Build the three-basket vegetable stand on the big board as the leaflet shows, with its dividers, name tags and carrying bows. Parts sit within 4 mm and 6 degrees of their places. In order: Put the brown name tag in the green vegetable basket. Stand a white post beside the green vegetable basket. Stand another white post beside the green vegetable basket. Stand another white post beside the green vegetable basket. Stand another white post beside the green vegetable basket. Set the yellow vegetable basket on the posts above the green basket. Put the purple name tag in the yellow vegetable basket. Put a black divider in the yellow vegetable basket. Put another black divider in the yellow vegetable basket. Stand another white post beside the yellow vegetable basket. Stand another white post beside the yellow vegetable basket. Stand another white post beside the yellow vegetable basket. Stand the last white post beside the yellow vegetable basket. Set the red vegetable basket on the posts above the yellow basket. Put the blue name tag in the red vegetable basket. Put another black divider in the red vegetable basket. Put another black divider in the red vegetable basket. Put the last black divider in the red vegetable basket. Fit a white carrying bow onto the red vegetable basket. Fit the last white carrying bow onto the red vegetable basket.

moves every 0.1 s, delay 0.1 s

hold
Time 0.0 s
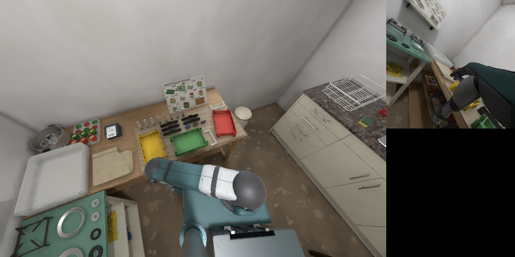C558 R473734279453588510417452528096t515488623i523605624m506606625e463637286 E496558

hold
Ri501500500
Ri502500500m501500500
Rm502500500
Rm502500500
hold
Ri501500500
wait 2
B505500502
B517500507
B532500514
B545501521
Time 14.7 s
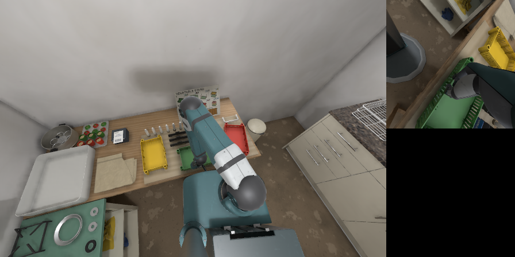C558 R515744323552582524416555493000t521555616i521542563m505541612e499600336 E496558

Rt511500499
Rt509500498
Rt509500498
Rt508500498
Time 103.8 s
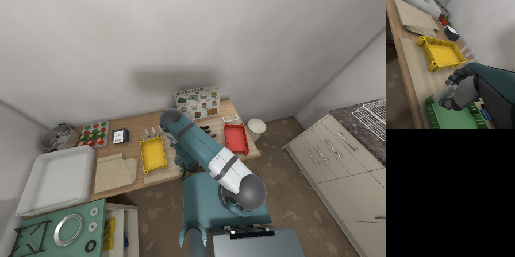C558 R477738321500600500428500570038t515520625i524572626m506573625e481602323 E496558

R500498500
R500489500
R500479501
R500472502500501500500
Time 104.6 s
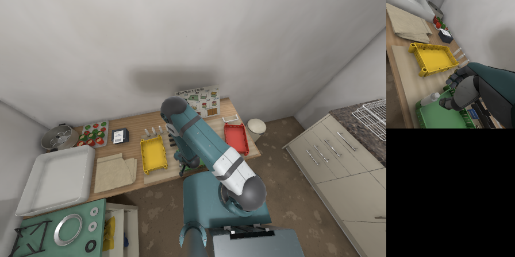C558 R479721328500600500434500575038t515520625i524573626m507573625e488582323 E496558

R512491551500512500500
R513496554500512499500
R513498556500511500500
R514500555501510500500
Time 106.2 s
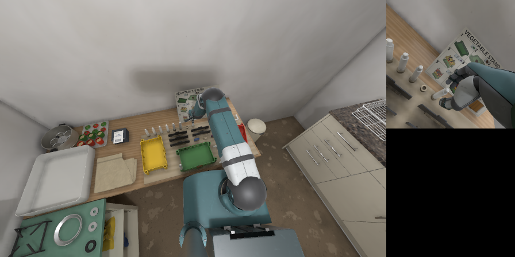C558 R499727420500600499476501597038t515520625i524573626m507573625e521601346 E496558

R505520520501501500500
R503513508
hold
hold
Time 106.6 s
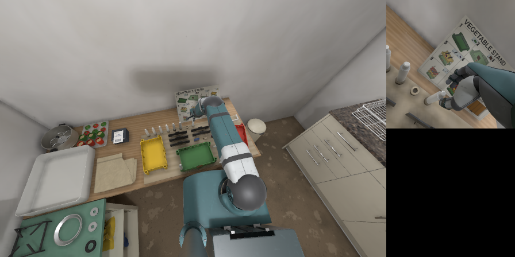C558 R501733425500600499477501597038t515520625i524573626m507573625e523609347 E496558

R500500500
hold
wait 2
R500507500t501504500i499498500m500499500
R500515500t501509498i499495499m500497499
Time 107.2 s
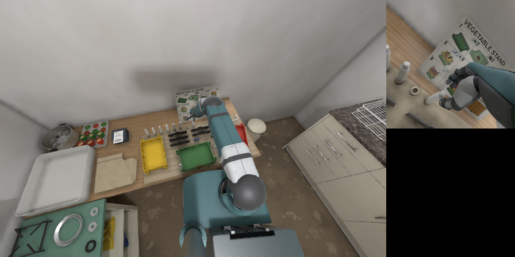C558 R501733425500600500477500597037t515520625i524573626m507573625e522610347 E496558

R500521500t500504500i500498500m500499500
R500522500t500507498i500496499m500496499
R500522500t500499500i500499500m500499500
R500519500t500497500i500500501
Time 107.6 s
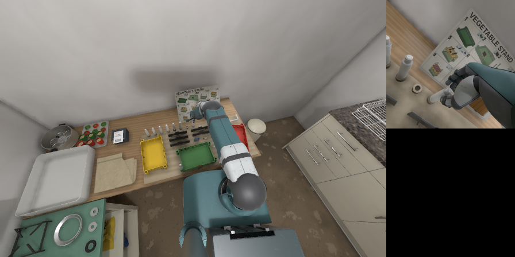C558 R501741425500600499477501597028t515527624i524569625m507570625e523617347 E496558

R500511500t500496501i500501501m500500501
hold
R501500499
R501500499
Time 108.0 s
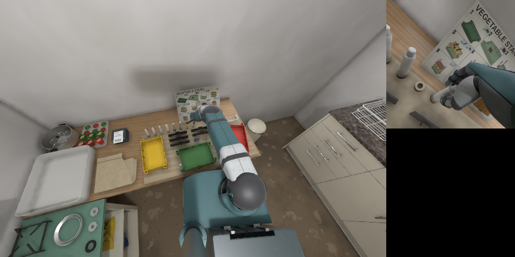C558 R500746425500600500477500597030t515524624i524569626m507569625e523623346 E496558

hold
hold
hold
Rt500505500i500493499m500495500
hold
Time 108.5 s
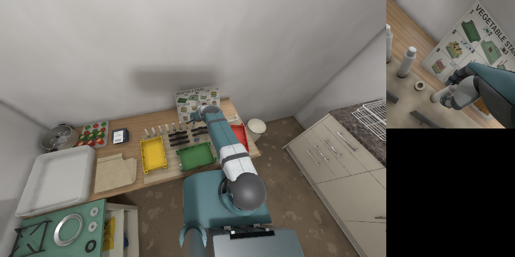C558 R501746425500600500477500597030t515525624i524569626m507569625e523623346 E496558

Rt500505500i500494500m500494500
Rt500504500i500496500m500494500
Rt500504500i500495500m500494500
Rt500499500i500499500m500497500
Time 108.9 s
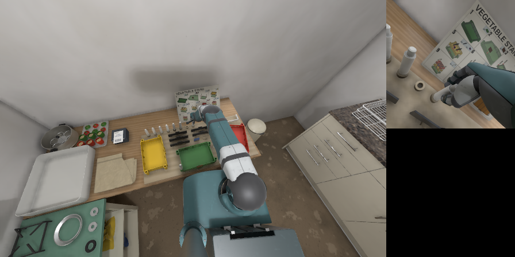C558 R501746425500600500477500597017t515529624i524562626m507562626e523623346 E496558

Rt500505498i500498499m500498498
Rt501512496i499496498m499496497
R500498500t501516495i499494498m499494497
R500491500t501514496
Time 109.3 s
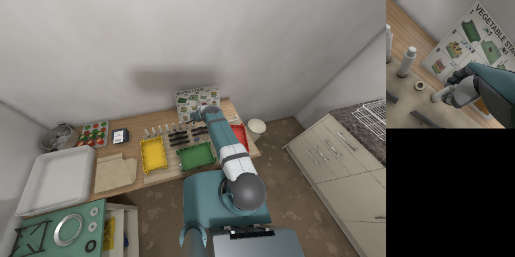C558 R501746425500600500477500597015t515531624i524561625m506561625e523623346 E496558

R501483499
R502476497501501500500i499493498
R506472491501501501500
R512467480502501501500
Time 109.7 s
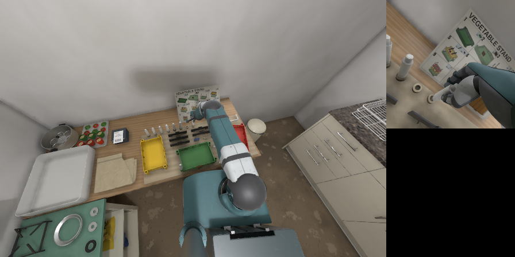C558 R501738424500600501478499598014t515531624i524561625m506561625e523615347 E496558

R518466469503502501500
R522473460502503500500
R525482454500503500500
R526490452499503500500
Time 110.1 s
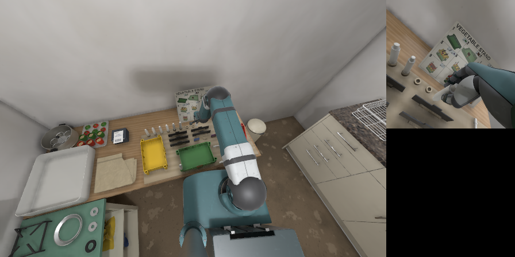C558 R511725407499600505482495598014t515531624i524560625m506561625e526592345 E496558

R526494451499503500500
R526496451499503500500
R526498451498504500500
R526499450498504500500
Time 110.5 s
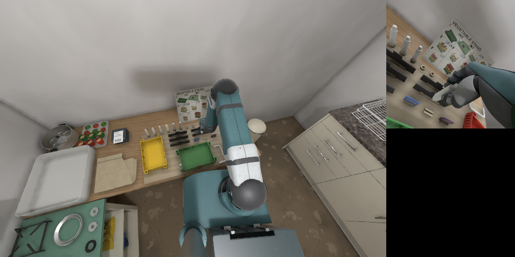C558 R521722386499600504487496599014t515531624i524560625m506561625e531584344 E496558

R526500451498505499500
R526501451498505500500
R527501451498506500500
R527503451498506500500
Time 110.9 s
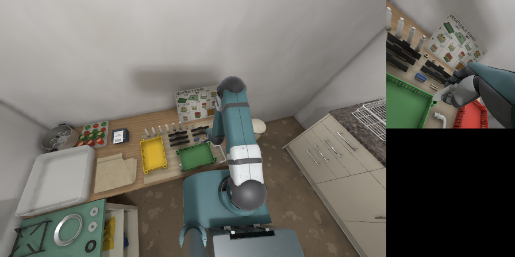C558 R531722367499600502494497600014t515531624i524560625m506561625e536582343 E496558

R526505451499507500500
R525510452499508500500
R523514457498508500500
R517519469499506500500
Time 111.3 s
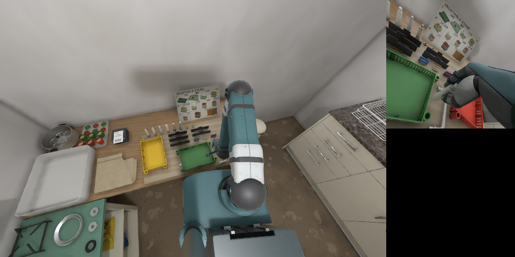C558 R542725346500600501505499600014t515531624i524560625m506561625e544588346 E496558

R511519481499504499500
R506512491
hold
hold
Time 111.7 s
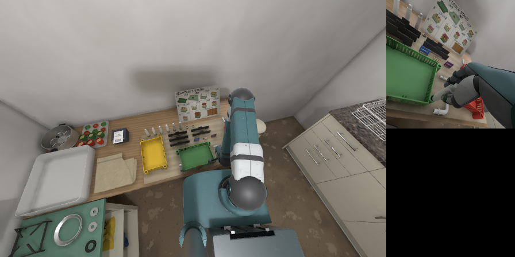C558 R546731339500600500510500600014t515531624i524560625m506561625e550599348 E496558

hold
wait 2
R500501500
R499505501500500500500
R498509502
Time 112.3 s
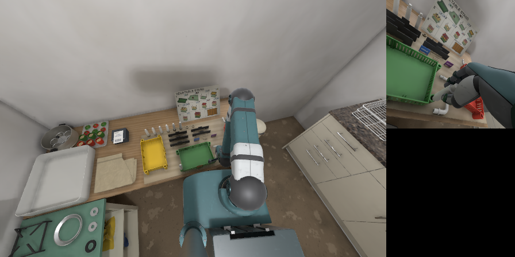C558 R545732339500600500510500600014t515531624i524560625m506561625e550600348 E496558

R498510502500499500500
R499510501
R500510500
R500509500
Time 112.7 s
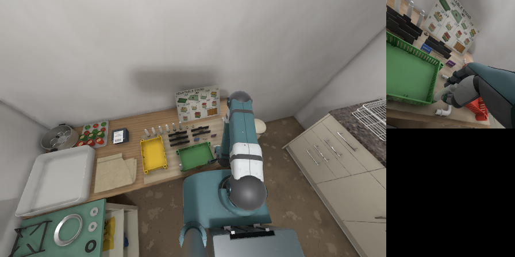C558 R545737340500600500509500600014t515531624i524560625m506561625e550604348 E496558

R500506500
hold
hold
Rt501506499i499496499m500497499
Rt499500500i500499500m500499500
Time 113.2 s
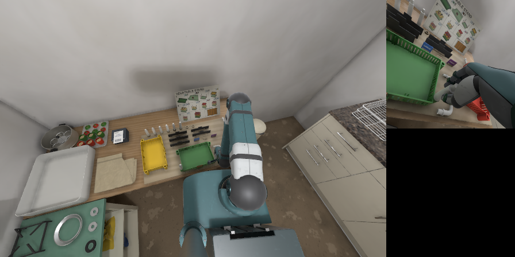C558 R545738340500600500509500600014t515531624i524560625m506561625e550606348 E496558

Rt500498500i500502500m500502500
Rt500497500i500505500m500505500
Rt500491500i500511500m500512500
Rt500491500i500511500
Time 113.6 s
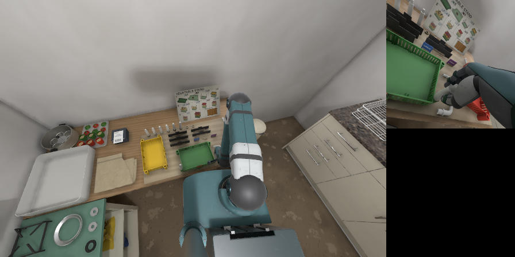C558 R545738340500600500509500600021t515528624i524564625m506565625e550606348 E496558

Rt500495500i500507500m500506500
hold
hold
hold
R500494500
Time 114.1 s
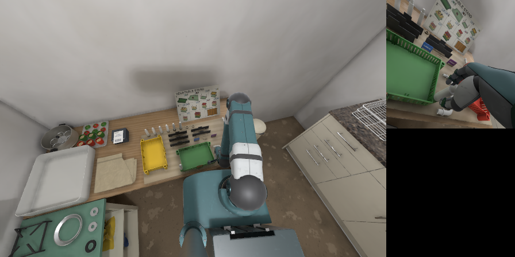C558 R545738340500600500509500600037t515521624i524573625m506573625e550606348 E496558

R500483500
R500474500
R499470500
R493467503500497500500
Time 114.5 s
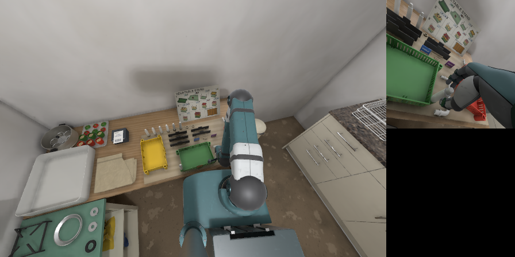C558 R545732340500600500509500600037t515521624i524573625m506573625e549599348 E496558

R482463508500493500500
R471462514499490500500
R462465517499487500500
R456469519500486500500
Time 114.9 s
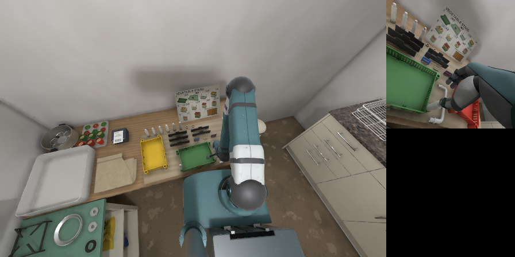C558 R538716343500600500500500600037t515521624i524573625m506573625e542580343 E496558

R454472520500486500500
R453473520500486500500
R452474519500487500500
R452475519500488501500
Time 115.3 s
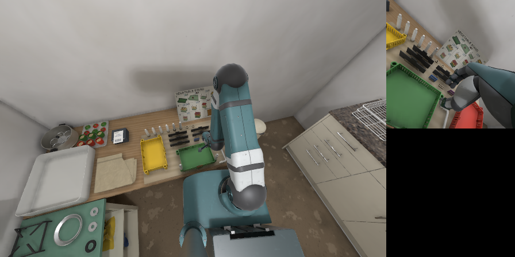C558 R517702352501600499476501597037t515521624i524573625m506573625e525560329 E496558

R451475520500489501500
R451475520500490501500
R452475519500491501500
R452475519500491500500
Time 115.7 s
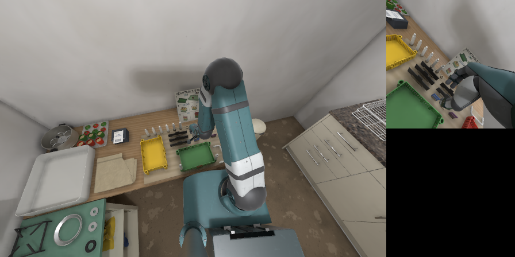C558 R499693360501600499463501593037t515521624i524573625m506573625e519553321 E496558

R451474519500491500500
R451475519500492501500
R452475519500493501500
R453475519500494501500
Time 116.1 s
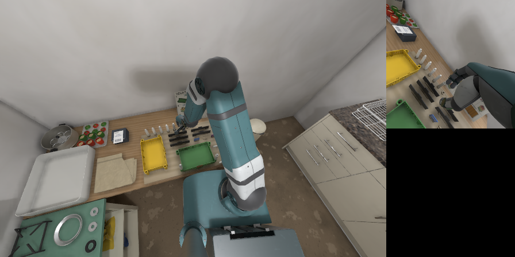C558 R479682369501600499451501587037t515521624i524573625m506573625e514549314 E496558

R452475519500494501500
R452475519500494500500
R453475519501494500500
R453476519501495501500
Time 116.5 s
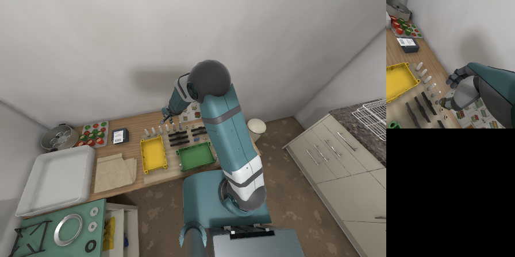C558 R459671378501600499443501582037t515521624i524573625m506573625e509549311 E496558

R453476519500496501500
R453475519500496501500
R453475519501496501500
R454475519501496501500
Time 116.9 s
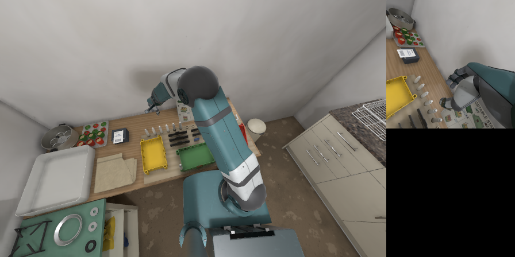C558 R436659387500600499437501578037t515521624i524573625m506573625e501555313 E496558

R454476519501496500500
R459479517500497500500
R468483513500498501500
R480489508501499501500
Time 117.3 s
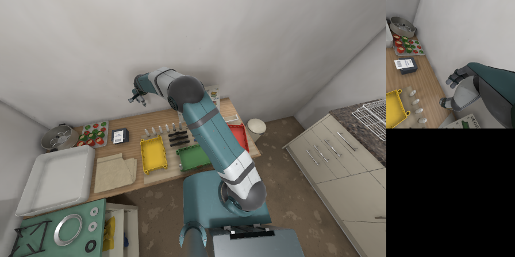C558 R418650395501600499433501574037t515521624i524573625m506573625e494565316 E496558

R492495503501499501500
hold
hold
hold
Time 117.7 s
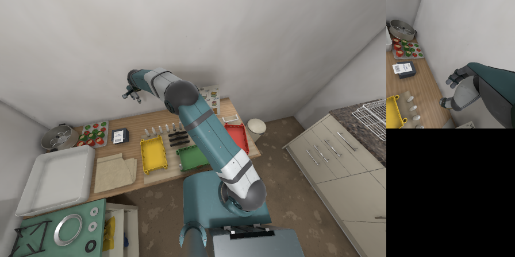C558 R414648396500600500432500573037t515521624i524573625m506573625e493566316 E496558

hold
B504500500
B512500500
B518500500
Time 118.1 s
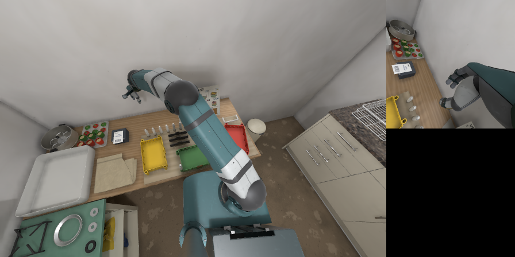C558 R414647397500600500432500573037t515521624i524573625m506573625e493566317 E496558

B515500501
hold
hold
hold
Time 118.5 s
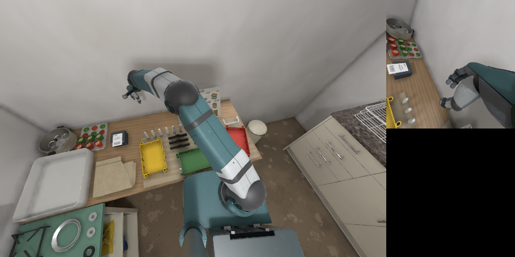C558 R414648396500600500432500574037t515521624i524573625m506573625e493566315 E496558

hold
hold
hold
hold
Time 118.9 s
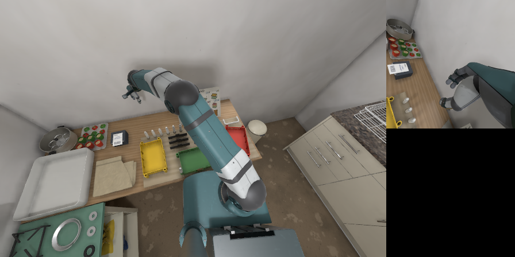C558 R414648396500600500432500573037t515521624i524573625m506573625e493566316 E496558

hold
R500500500
hold
hold
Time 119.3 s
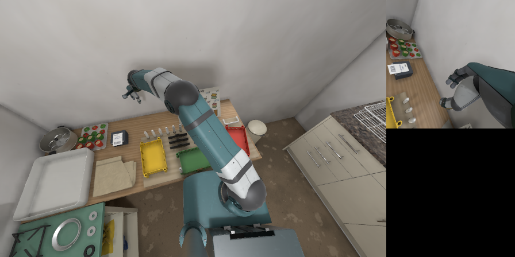C558 R414648396500600500432500573037t515521624i524573625m506573625e493566316 E496558

R500502499e500503500
R501507500e500507500
R501512501e500512500
R500515501e500515500
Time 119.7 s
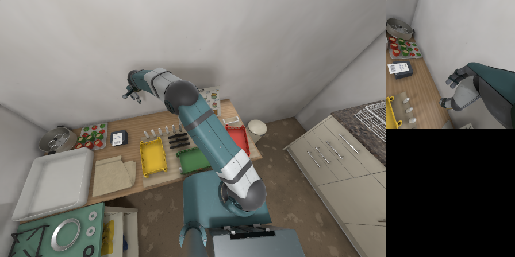C558 R414648397500600500432500573037t515521624i524573625m506573625e493565317 E496558

R500518500e500518500
R500521499e500520500
R501525499e499522501
R500524500e500522501
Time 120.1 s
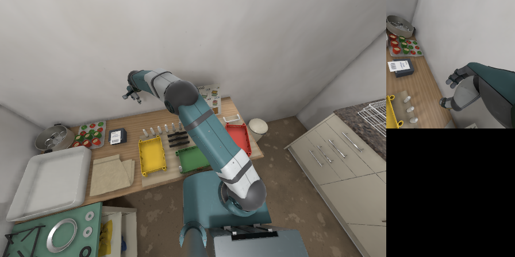C558 R414649396500600500432500573037t515521624i524573625m506573625e493566317 E496558

R500521500e500521500
R500520500e500521500
R501521500e500521500
R501521500e500521500
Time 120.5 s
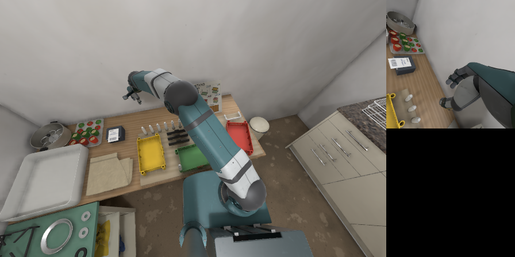C558 R414649396500600500432500573037t515521624i524573625m506573625e493565317 E496558

R500521500e500521500
R500520500e500521500
R500521500e500521500
R500520500e500520500
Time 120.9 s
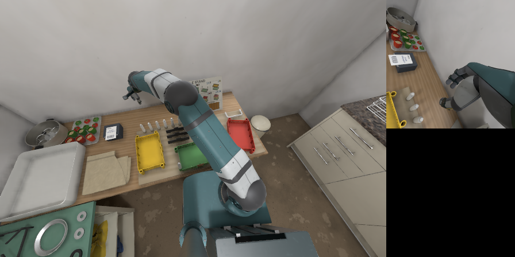C558 R414649396500600500432500573037t515521624i524573625m506573625e493565317 E496558

R500519500e500519500
R501519500e500519500
R501519500e500520500
R500521500e500521500
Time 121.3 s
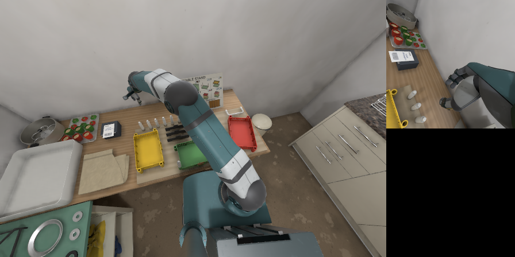C558 R414649396500600500432500573037t515521624i524573625m506573625e493565317 E496558

R500520500e500521500
R500521500e500521500
R500520500e500521500
R500519500e500520500
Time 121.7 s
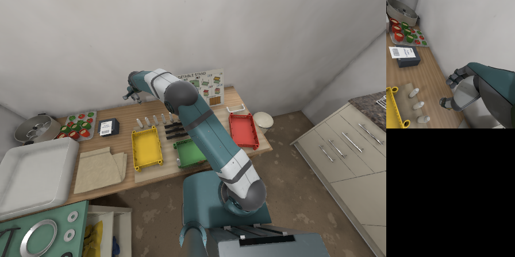C558 R414649396500600500432500573037t515521624i524573625m506573625e493565317 E496558

R501520500e500520500
R501521500e500520500
R500520500e500520500
R500519500e500520500
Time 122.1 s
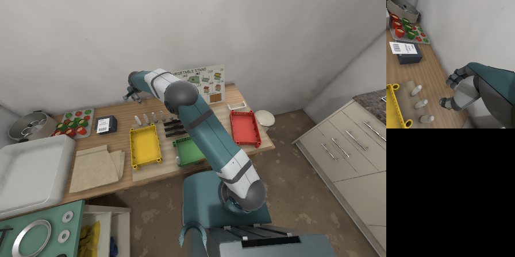C558 R414649396500600500432500573037t515521624i524573625m506573625e493567317 E496558

R500520500e500521500
R501521500e500521500
R500521500e500521500
R500521500e500521500
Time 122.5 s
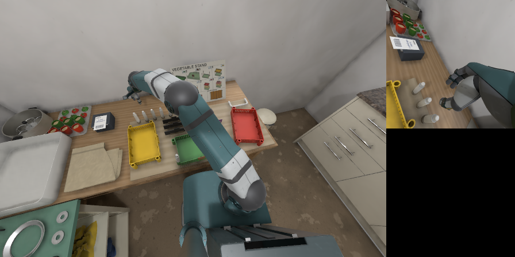C558 R414649396500600500432500573037t515521624i524573625m506573625e493566317 E496558

R500520500e500520500
R500519500e500519500
R501518500e500518500
R501515500e501518499
